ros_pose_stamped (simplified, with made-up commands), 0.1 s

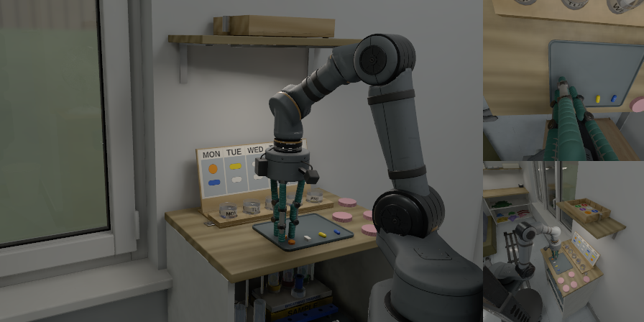R 357 -280 818, 0 0 -100, -1 -100 0, 24. Base. Camera 183 742 1253, 26 -93 -25, -96 -27 2
pose: {position: {x: 0.3568, y: -0.2795, z: 0.8175}, orientation: {x: -1.000, y: 0.004, z: -0.001, w: 0.001}}
gripper: {position: 0.0240}
base: {forward: 0.0000, left: 0.0000, turn_left: 0.000}

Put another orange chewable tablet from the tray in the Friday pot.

pose: {position: {x: 0.3567, y: -0.2794, z: 0.8177}, orientation: {x: -1.000, y: 0.004, z: -0.002, w: 0.001}}
gripper: {position: 0.0120}
base: {forward: 0.0001, left: 0.0001, turn_left: 0.000}
